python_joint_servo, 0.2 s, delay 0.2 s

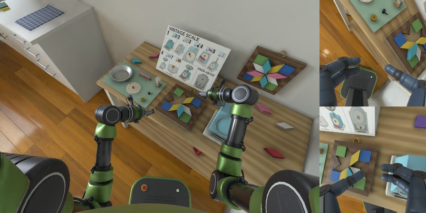R joints 11 4 119 44 -93 102, 555 -223 962, 40 0 -92, -26 -96 -11, 33, tips 0 -26 129, 12 25 131, -12 25 131. L joints -2 -14 134 43 -83 110, 442 124 941, 37 -10 -92, 25 -95 20, 48, tips 0 33 130, 12 -32 131, -12 -32 131. Torso joints 630. Base. Camera 100 5 1621, 51 4 -86, 7 -100 0
right.servo_j([0.186, 0.076, 2.083, 0.764, -1.625, 1.789])
right.gripper.move(0.033)
right.move_thumb(0.000, -0.026, 0.129)
right.move_index(0.012, 0.025, 0.131)
right.move_middle(-0.012, 0.025, 0.131)
left.servo_j([-0.028, -0.250, 2.330, 0.747, -1.449, 1.918])
left.gripper.move(0.048)
left.move_thumb(0.000, 0.033, 0.130)
left.move_index(0.012, -0.032, 0.131)
left.move_middle(-0.012, -0.032, 0.131)
torso.move(0.630)
base.move(0.000, 0.000, 0.000)

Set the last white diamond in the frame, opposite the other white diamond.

right.servo_j([0.429, 0.082, 2.178, 0.728, -1.565, 2.006])
right.gripper.move(0.034)
right.move_thumb(0.000, -0.025, 0.129)
left.servo_j([-0.029, -0.251, 2.332, 0.746, -1.449, 1.918])
